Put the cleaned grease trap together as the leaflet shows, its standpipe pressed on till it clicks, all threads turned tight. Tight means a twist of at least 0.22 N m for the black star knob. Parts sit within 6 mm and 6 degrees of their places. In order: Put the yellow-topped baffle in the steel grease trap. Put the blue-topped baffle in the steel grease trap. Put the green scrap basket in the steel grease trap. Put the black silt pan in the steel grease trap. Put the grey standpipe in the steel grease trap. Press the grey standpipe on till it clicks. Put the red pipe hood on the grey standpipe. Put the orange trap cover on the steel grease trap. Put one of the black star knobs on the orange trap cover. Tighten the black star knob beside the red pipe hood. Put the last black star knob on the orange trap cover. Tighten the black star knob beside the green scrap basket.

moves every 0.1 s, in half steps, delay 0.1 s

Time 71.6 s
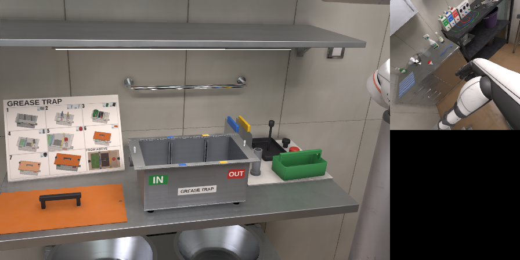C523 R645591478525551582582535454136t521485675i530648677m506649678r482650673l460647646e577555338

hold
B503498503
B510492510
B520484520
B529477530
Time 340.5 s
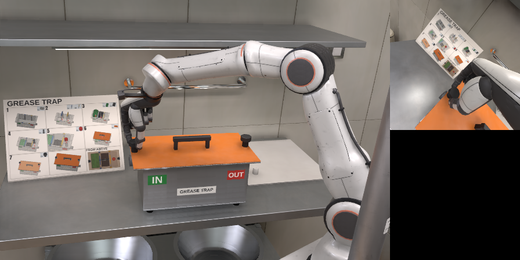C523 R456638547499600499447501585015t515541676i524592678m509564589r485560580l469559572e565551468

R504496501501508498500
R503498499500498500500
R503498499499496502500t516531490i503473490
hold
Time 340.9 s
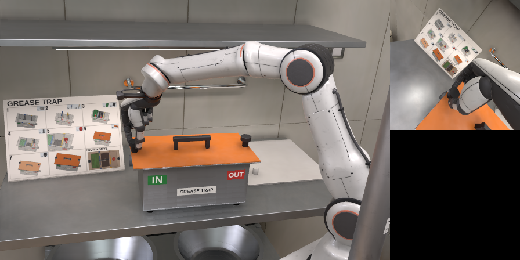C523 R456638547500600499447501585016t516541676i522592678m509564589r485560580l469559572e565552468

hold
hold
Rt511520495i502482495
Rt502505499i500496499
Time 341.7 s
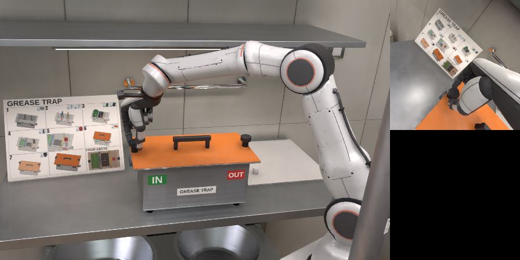C523 R456638547499600499448501585019t515538676i522594678m509564589r485560580l469559572e565551468

Rt502495500i500505500m500499504r500499502l500499502
Rt503496500m500498509r501496505l501496504
Rt504498500i499502500m500497511r500498508l501497507
Rm500499510r500499505l501499504
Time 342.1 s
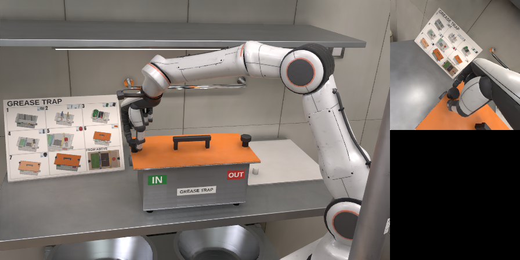C523 R456638547499600499448501586025t518534676i522599678m509562596r486558583l469557575e565552468

Rt502500500m500500503r500500503l501500503
Rm500500503r500500503l501500502
Rt501500500m500501503
Rr500500503l500500502
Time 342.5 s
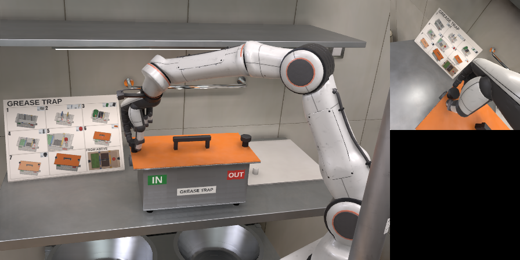C523 R456638547499600499448501586025t521534676i521599678m509561603r486558589l470556580e565552468

Rr500500503l500500502
R504494498t501496500i500504500m499500501r500500503l500500502
R504482498t500490500i500510500r500500503l501500503
R506468499t500487500i500513500
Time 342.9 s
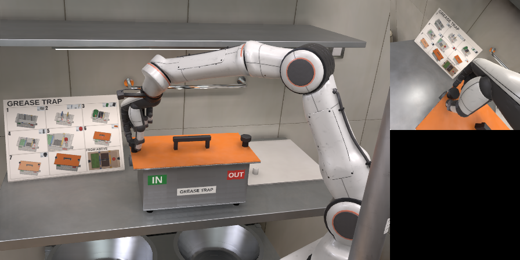C523 R456637547499600499448501586028t521532676i522601678m509562605r486558592l469556582e565551468

R507452497
R517444489l500500501
R540450472
R562460457
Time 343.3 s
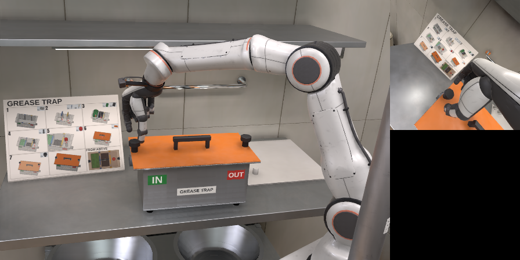C523 R460626544499600499448500586045t521521676i521612678m508561605r486558594l470556584e570548464

R572466450
R569468450
R558474457
R543482468
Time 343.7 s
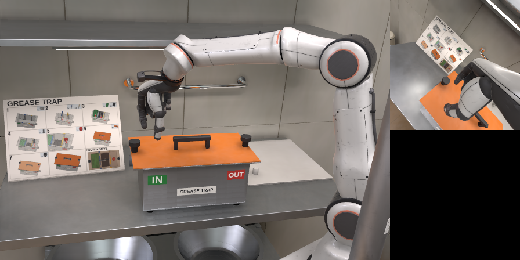C523 R472620535498600500448499586045t521521676i521612678m508561605r486558594l470556585e582544457

R523492487
hold
hold
R503500499
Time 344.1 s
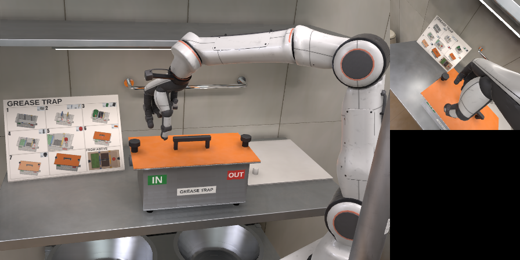C523 R476619532499600499448500585045t521521676i521612678m508561605r486558594l470556585e587543454

hold
hold
hold
hold
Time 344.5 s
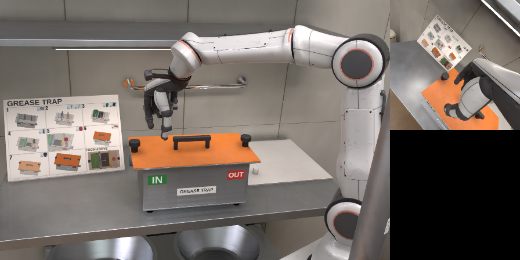C523 R476619532499600499448501586045t521521676i521612678m508561605r486558594l470556585e587543454

hold
hold
hold
hold
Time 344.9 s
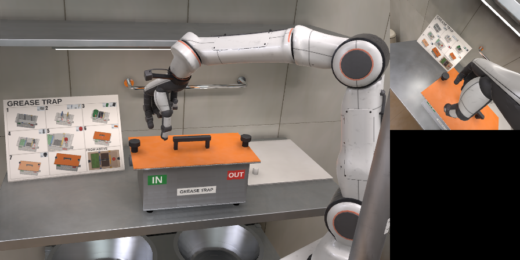C523 R476619532499600499448501586045t521521676i521612678m508561605r486558594l470556585e587543454

hold
hold
hold
hold
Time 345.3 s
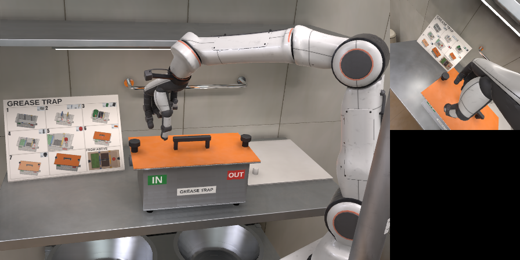C523 R476619532499600499448501586045t521521676i521612678m508561605r486558594l470556585e587543454

done
